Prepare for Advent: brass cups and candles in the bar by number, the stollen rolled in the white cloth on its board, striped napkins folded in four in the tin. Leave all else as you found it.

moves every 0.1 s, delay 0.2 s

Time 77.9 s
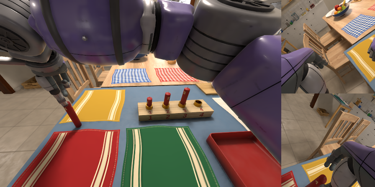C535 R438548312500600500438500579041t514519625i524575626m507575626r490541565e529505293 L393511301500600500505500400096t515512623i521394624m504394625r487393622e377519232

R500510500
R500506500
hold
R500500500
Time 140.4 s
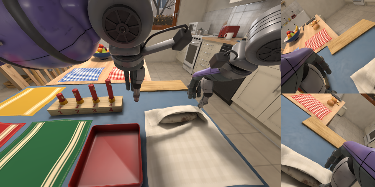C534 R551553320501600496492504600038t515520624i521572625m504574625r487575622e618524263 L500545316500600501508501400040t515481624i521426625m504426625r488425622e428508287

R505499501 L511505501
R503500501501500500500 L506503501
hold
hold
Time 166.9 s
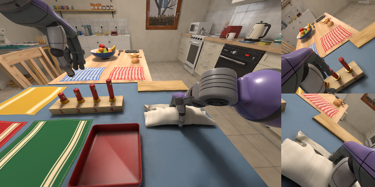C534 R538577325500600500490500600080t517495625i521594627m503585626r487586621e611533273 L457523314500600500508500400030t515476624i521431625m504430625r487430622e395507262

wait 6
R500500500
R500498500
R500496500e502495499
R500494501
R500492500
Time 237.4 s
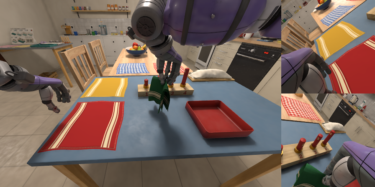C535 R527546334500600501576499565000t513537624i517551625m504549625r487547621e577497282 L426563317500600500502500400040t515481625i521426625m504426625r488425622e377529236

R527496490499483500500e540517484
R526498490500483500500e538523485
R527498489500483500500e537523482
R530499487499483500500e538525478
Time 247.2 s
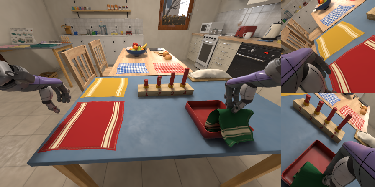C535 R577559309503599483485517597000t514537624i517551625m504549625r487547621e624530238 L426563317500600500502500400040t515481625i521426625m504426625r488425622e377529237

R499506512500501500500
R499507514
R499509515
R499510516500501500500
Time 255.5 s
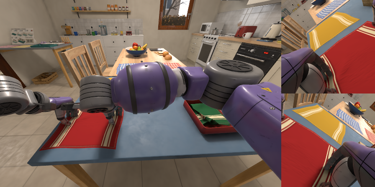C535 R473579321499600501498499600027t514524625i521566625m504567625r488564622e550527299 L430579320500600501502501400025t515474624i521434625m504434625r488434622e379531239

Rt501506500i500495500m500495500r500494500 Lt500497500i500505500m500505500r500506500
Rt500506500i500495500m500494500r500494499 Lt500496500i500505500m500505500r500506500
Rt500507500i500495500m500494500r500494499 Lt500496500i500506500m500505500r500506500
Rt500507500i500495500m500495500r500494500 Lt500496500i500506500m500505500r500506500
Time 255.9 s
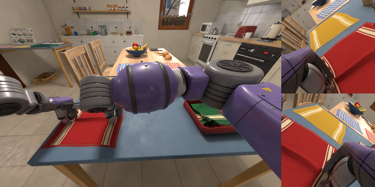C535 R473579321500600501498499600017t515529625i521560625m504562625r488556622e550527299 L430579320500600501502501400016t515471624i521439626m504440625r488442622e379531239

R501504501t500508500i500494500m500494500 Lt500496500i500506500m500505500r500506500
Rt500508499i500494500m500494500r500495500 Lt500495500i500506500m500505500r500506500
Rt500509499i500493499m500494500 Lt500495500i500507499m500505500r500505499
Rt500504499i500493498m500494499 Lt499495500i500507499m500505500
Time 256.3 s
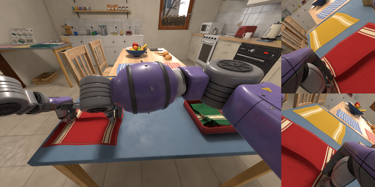C535 R473579321499600501498499600006t515534626i521554626m504555626r488550622e550527299 L430579320500600501502501400005t516466624i521445626m504447625r487449622e379531239

Rt501506499i500496499m500498499 Lt499495500i500506499m500505500
Rt501513496i499493497m500497498 Lt499494500
Rt502520493i498489496m500496498 Lt499497499i499503499m500501499
Rt503524490i498486494m500495497 Lt500489496i499508497m500503498
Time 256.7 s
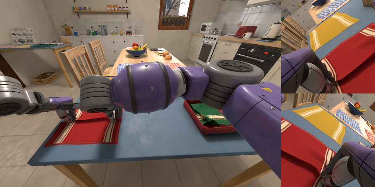C535 R473579321499600501498499600000t515537625i522550626m504550625r488547622e550527299 L430579320500600501502501400000t516463625i522449626m504452626r487453621e379531239

Lt501482493i498513495m500505497
Rm501495497 Lt502477491i498515494m500506497
hold
hold
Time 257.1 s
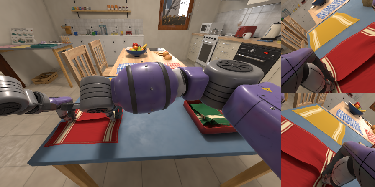C535 R473579321499600501498499600000t514539625i520551626m503549625r488547622e550527299 L430579320500600501502501400000t515462625i522450626m504453625r487453621e379531239

hold
Rt503523491
hold
hold
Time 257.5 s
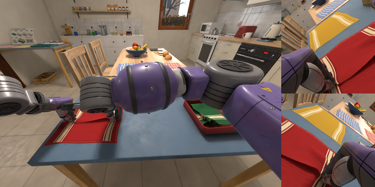C535 R473579321499600501498499600000t514539625i520551626m504549625r488547622e550527299 L430579320500600501502501400000t514457623i522453624m504456624r487453621e379531239

hold
R501502501 L500499500
L500496500t503491496i498504498m500497500r499494501
R501501501 L500494501t502510501i499487502m499484502r499486501
R500500500 L500493501t501524502i501475501m500472502r499475502
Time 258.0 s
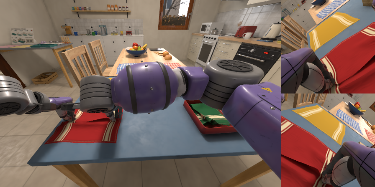C535 R471585322500600501497499600000t514539625i520551626m504549625r488547622e548532300 L427584320500600500502500400000t514456623i522452625m503454624r487452621e377536239

R500499500 L500494500t501526502i500477501m499475502r500477500
R500498500 L500495500i499485499m501487499r501485499
R500497500 L500496500i499492499m501494499r501493499
R500497500 L500497500
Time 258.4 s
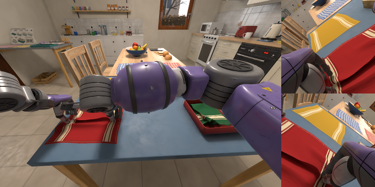C535 R471584321500600501498499600000t514539625i520551626m504549625r488547622e548532300 L427582320500600500502500400037t515480625i522428626m503427626r487426622e377536239

hold
hold
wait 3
L500503500
L500507499
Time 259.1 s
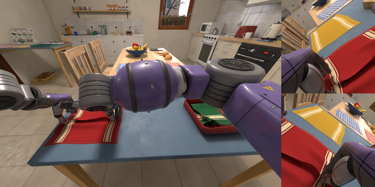C535 R471583321500600501498499600000t514539625i520551626m504549625r488547622e548531300 L427581320500600500502500400043t515483625i521424625m504424625r487423622e377536239

L501509499
L500509500
L500507500
L500505500
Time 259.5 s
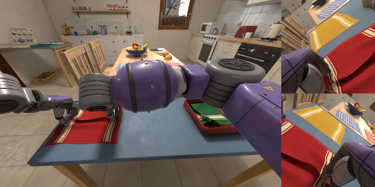C535 R471583321500600501498499600000t514539625i520551626m504549625r488547622e548531300 L427584320500600500502500400043t515483625i521424625m504424625r487423622e377536239

hold
Lm500499500
Lt501500500
hold
Lt501496500i500503500m500502500r500503500
Lt501491500i500508500m500508500r500509500
Lt501487500i500512500m500511500r500512500
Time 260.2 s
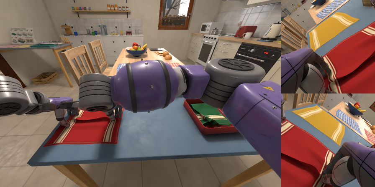C535 R471583321500600501498499600000t514539625i520551626m504549625r488547622e548531300 L427585320500600500502500400044t514483625i521424625m504424625r487423622e377537239

Lt500497499i500502500m500502500r500505500
Lt501490498i500505499m500502500r500505500
Lt501482496i499508498m500504499r500504500
Lt502478494i499511497m500507498
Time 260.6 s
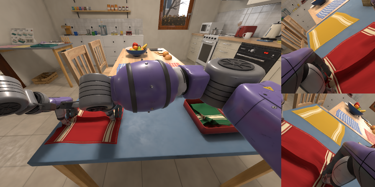C535 R474578321500600501498499600000t514539625i520551626m504549625r488547622e550526299 L430579320500600500502500400029t515476624i521432625m504431625r487433622e379531239

hold
Lt501492497i500506498m500504499r500503500
hold
Li500505499
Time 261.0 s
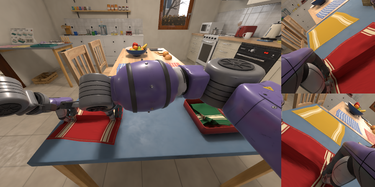C535 R471583321500600501498499600000t514539625i520551626m504549625r488547622e548531300 L427585320500600500502500400002t517456620i520441623m504438623r487438622e377537239

Lt500496499m500502500r500502500
Li500505499
L500499500t500494498i500506499m501503500r500502500
Lt500493498i500507499
L500498500i500507498m500503499r500502500
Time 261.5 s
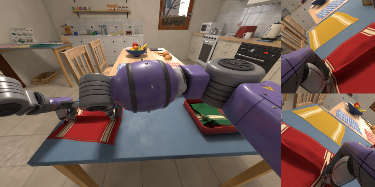C535 R471583321500600501498499600000t514539625i520551626m504549625r488547622e548531300 L427585320500600500502500400001t517457620i521442624m504440624r487441622e377537239

Lt500491497i500508497m500504499r500502500
Lr500502500
L500499500
Li499509497
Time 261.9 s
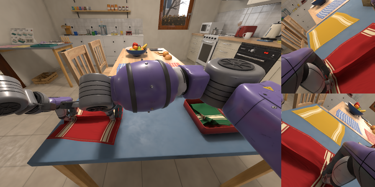C535 R471583321500600501498499600000t514539625i520551626m504549625r488547622e548531300 L427584320500600500502500400000t517457621i521442624m504441624r487444622e377537239

Lt500491496r500501500
Lm500504499
Lt500490496
hold
Lr500501500
R500499500 Li500510497
R500496500 L500497500
R500492500 L500493500t500489496
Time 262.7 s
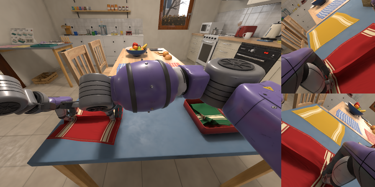C535 R471583321500600501498499600000t514539625i520551626m504549625r488547622e548531300 L427584320500600500502500400000t517457621i521442625m504442624r487445622e377537239

R500486500 L500487499m500504499
R500481500 L500483499r500501500
R500475500 L500478499t500488495i499510496
R501470500 L500475499i499511496e500489501
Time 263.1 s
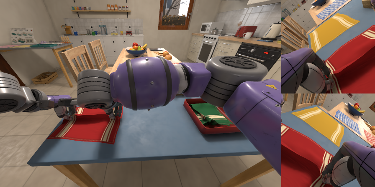C535 R471579321500600501498499600000t514539625i520551626m504549625r488547622e548529300 L427581320500600500502500400000t517457622i521442625m504443624r487446622e377536239

R501468500 L500472498e501489501
R501467500 L501472498
R504468500 L504473498m501504498
R508470499 L509474498
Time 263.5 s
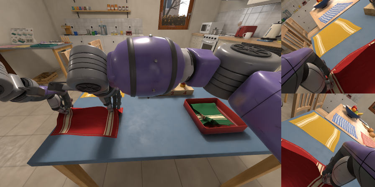C535 R471565319500600501497499600000t514539625i520551626m504549625r488547622e548519296 L427568316500600501502501400000t517457622i521442625m504443625r487447622e377530236

R518476498 L518478497
R525482497499500500500 L525483496499500500500
R530490496 L530491496
R532496495 L532495496499500500500
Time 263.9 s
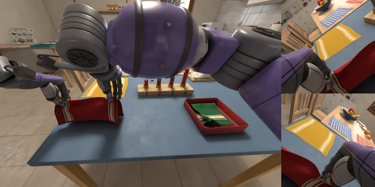C535 R476553318500600501497499600000t514539625i520551626m504549625r488547622e554514295 L432558315500600500502500400000t517457622i521442625m505443624r487447622e379526241

R532499495499500499500 L533498495
R532499496498500499500 L533499495499500500500e513491523
R533499496 L533499496e515489524
R533499496 L532499496499500500500e516488523
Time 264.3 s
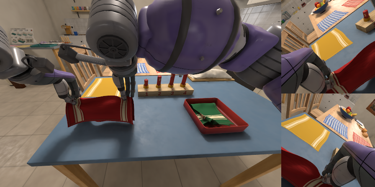C535 R489551316500600500497500600000t514539625i520551626m504549625r488547622e566515293 L445556313500600499502499400000t517457622i521442625m505443624r487447622e383523251

R533499495499500500500 L533499496
R533499495 L533499495499500500500
R532499495499500500500 L533499495
R532499496 L532499495499500500500
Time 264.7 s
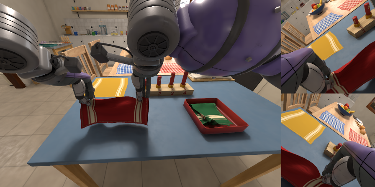C535 R503554317500600498497502600000t514539625i520551626m504549625r488547622e580519291 L459558314500600498502498400000t517457622i521442625m505443624r487447622e391521264

R533499496498501500500 L533499496
R533500496 L533500496499501500500
R533500496 L533500496498501500500e526489520
R533501496499500499500 L532501496
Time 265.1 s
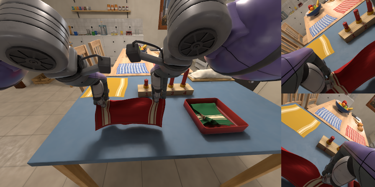C535 R516553315499600497498503600000t514539625i520551626m504549625r488547622e592521284 L472557312500600497502497400000t517457622i521442625m505443624r487447622e401518273

R532502496498500499500 L532501497499500499500
R529502497 L530502497498499499500
R526502498498500500500e521502480 L526503497
R521502498498500500500e518502482 L521502498499500500500
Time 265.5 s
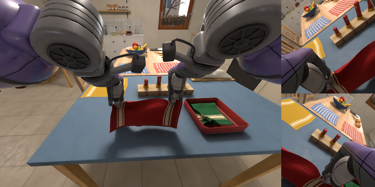C535 R530549313500600495497505600000t514539625i520551626m504549625r488547622e604519277 L486553310500600495503495400000t517457622i521442625m505443624r487447622e413510279

R516501499 L515502499
R511501499 L511501499
R506500500 L506500499
hold
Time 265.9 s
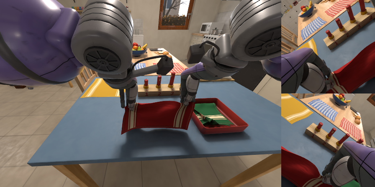C535 R537554312500600493498507600000t514539625i520551626m504550625r488547622e608525270 L493559310500600493502493400000t517457622i521442625m505443624r487447622e418514284

L500500500
hold
hold
hold
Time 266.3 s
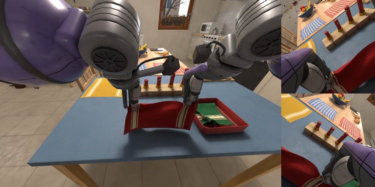C535 R538554312500600493498507600000t514539625i520551626m504550625r488547622e609525270 L495559309500600493502493400000t517457622i521442625m505443624r487447622e419514285

hold
hold
R500503500 L500503501499500500500
R500507501499500500500 L500506501
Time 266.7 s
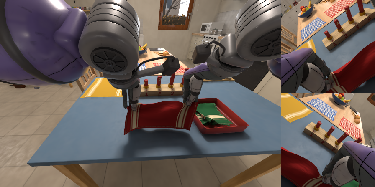C535 R538554312500600493498507600000t514539625i520551626m504550625r488547622e609525270 L495559309500600493502493400000t517457622i521442625m505443624r487447622e419514285

R500511503 L500510502498500500500
R500512506498500500500 L499512504
R500511511 L499511510498500500500
R499509516498500500500 L499508515
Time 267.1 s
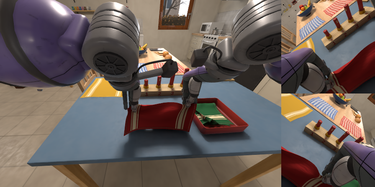C535 R538557313500600492498508600000t514539625i520551626m504550625r488547622e609527270 L495562310500600491502491400000t517457622i521442625m505443624r487447622e419516285

R499508518 L500507518498500500500
R499507519499500500500 L499507518
R499507519499500500500 L499506518499500500500
R499508519498500500500 L499506517499500500500
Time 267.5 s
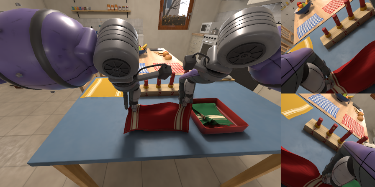C535 R538561319500599489498511599000t514539625i520551626m504550625r488547622e607529273 L494565316500599489502489401000t517457622i521442625m505443624r487447622e419520286

R499508519 L499507517e503503502
R499508519499500500500 L499508517499500500500e503503502
R499509517499500500500 L500508517499500499500e502505502
R499509517499500500500 L499508516498500500500e504506503
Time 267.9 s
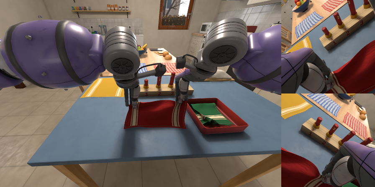C535 R538564327500599487498513599000t514539625i520551626m504550625r488547622e604530276 L494568323500599487502487401000t517457622i521442625m505443624r487447622e420521287

R500509516499500500500 L499508515e502505502
R500507514 L499507512499500500500
R500506511 L500505510
R499505507499500500500 L500504507
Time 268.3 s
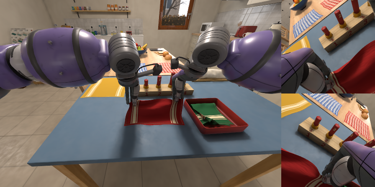C535 R537568334500599485498515599000t514539625i520551626m504550625r488547622e602532279 L494571329500599485502485401000t517457622i521442625m505443624r487447622e422523288

R499503504 L500502504
R500500501500500500500
hold
R500500500
